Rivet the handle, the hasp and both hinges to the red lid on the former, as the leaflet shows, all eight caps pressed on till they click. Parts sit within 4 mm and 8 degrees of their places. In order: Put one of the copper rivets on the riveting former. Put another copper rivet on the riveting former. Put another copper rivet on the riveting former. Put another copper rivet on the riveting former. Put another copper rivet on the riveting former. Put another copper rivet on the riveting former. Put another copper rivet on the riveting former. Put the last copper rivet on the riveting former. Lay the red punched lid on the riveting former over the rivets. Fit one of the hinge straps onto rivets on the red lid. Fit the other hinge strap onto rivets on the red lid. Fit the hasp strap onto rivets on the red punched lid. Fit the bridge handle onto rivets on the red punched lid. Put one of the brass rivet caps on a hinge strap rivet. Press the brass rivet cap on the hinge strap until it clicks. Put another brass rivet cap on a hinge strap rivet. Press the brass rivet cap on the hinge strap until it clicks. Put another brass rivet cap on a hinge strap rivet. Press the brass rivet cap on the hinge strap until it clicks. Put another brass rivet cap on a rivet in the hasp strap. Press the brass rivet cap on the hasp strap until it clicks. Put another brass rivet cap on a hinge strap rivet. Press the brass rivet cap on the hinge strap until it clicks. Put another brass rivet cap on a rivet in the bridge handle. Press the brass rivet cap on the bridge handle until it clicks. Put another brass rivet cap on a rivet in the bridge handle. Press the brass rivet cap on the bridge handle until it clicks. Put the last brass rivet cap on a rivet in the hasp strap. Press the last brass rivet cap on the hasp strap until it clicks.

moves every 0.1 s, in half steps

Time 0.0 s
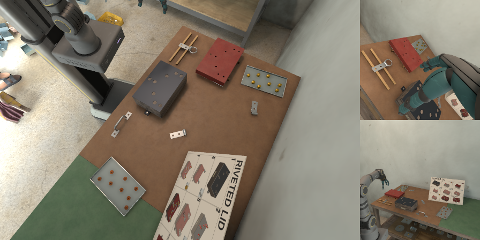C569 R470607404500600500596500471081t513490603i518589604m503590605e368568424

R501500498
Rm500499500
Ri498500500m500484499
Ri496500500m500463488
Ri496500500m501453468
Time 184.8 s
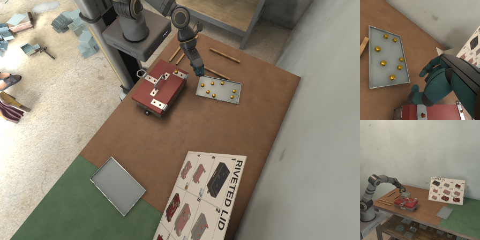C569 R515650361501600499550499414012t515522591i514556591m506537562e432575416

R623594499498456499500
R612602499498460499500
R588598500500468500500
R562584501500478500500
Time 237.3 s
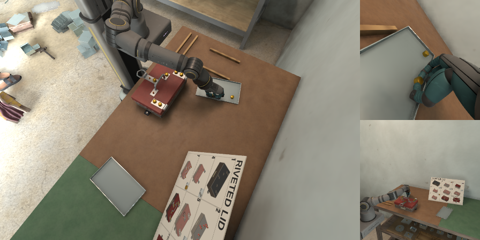C569 R535675345502600499596498472004t514526590i515550591m505536558e437617382

R496476499t502507497i501494497
R488450497t502505498i501496498m500500497
R461424495501506498500t501503499i500497499
R431408494500510500500i500498499m500501498
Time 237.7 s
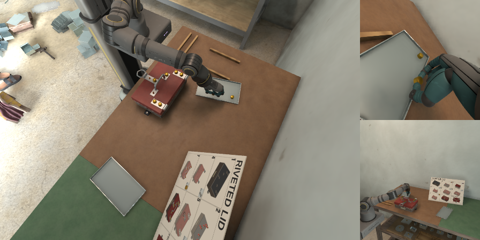C569 R534669345502600499596498472005t515526590i515550591m505537555e436614383

R403402494500516500500t500501500i500499500m500501500e414442528
R389400493500516500500m500500502
R378404493502518501500m500500503
R374406491502518501500t501500500m500500503
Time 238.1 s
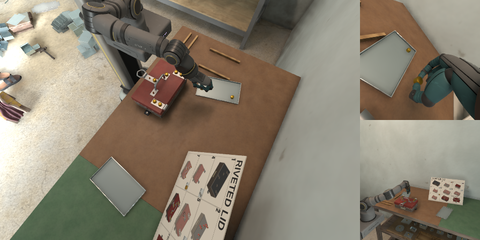C569 R516653343502600498593497463006t515525590i515550592m505537556e422606387

R368414491502520501500i500499500m500500503
R364424491502520501500e404470557
R357438491502520501500i500499499m500500502e405480561
R352450489502522501500t499500500m500500502e406490564
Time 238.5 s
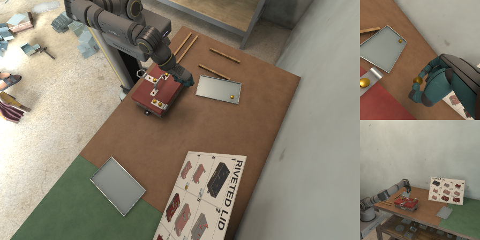C569 R496642342502600499589497454006t515525591i515551592m505537559e408600395

R347468489501522503500e408498569
R349486490501524503500t499502499e413504569
R366520490501520503500t500504499i500497499m500500499
R389550493500516500500t501504498m500500497
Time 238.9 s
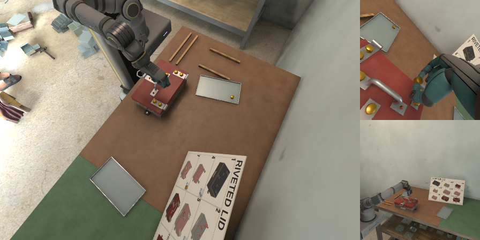C569 R475640340502600498583498444005t514526590i515550592m505537559e394600405

R425570494500510500500t501504498i501496498
R456572498m500500497
R479558498t500503499
R492538499i500497499m500500498
